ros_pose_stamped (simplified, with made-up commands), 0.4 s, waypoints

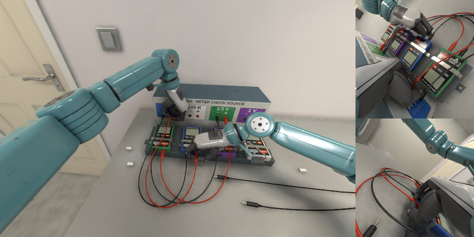R 478 -19 33, 1 34 -94, -4 94 34, 0, tips 20 36 106, 20 55 107, 7 45 63. L 625 83 85, 13 42 -90, 13 89 43, 0, tips 22 -37 106, 19 -56 108, 7 -45 63. Base. Head 6 38. Camera 190 9 422, 79 8 -61, 10 -100 0
right_pose: {position: {x: 0.4782, y: -0.0187, z: 0.0334}, orientation: {x: -0.018, y: 0.984, z: 0.175, w: 0.007}}
right_gripper: {position: 0.0000}
right_thumb: {thumb_x: 0.0202, thumb_y: 0.0355, thumb_z: 0.1060}
right_index: {index_x: 0.0195, index_y: 0.0553, index_z: 0.1075}
right_middle: {middle_x: 0.0066, middle_y: 0.0447, middle_z: 0.0631}
left_pose: {position: {x: 0.6255, y: 0.0832, z: 0.0845}, orientation: {x: 0.076, y: 0.971, z: 0.219, w: 0.050}}
left_gripper: {position: 0.0000}
left_thumb: {thumb_x: 0.0215, thumb_y: -0.0366, thumb_z: 0.1058}
left_index: {index_x: 0.0186, index_y: -0.0561, index_z: 0.1077}
left_middle: {middle_x: 0.0066, middle_y: -0.0445, middle_z: 0.0628}
base: {forward: 0.0000, left: 0.0000, turn_left: 0.000}
head: {pan: 0.100, tilt: 0.659}

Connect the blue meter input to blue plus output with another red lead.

right_pose: {position: {x: 0.4781, y: -0.0207, z: 0.0324}, orientation: {x: -0.015, y: 0.984, z: 0.175, w: 0.008}}
right_thumb: {thumb_x: 0.0192, thumb_y: 0.0446, thumb_z: 0.1030}
right_index: {index_x: 0.0215, index_y: 0.0444, index_z: 0.0995}
right_middle: {middle_x: 0.0066, middle_y: 0.0448, middle_z: 0.0631}
left_pose: {position: {x: 0.6226, y: 0.0854, z: 0.0835}, orientation: {x: 0.072, y: 0.972, z: 0.219, w: 0.051}}
left_thumb: {thumb_x: 0.0194, thumb_y: -0.0457, thumb_z: 0.1006}
left_index: {index_x: 0.0205, index_y: -0.0463, index_z: 0.1017}
left_middle: {middle_x: 0.0066, middle_y: -0.0446, middle_z: 0.0627}
base: {forward: 0.0004, left: 0.0000, turn_left: 0.000}
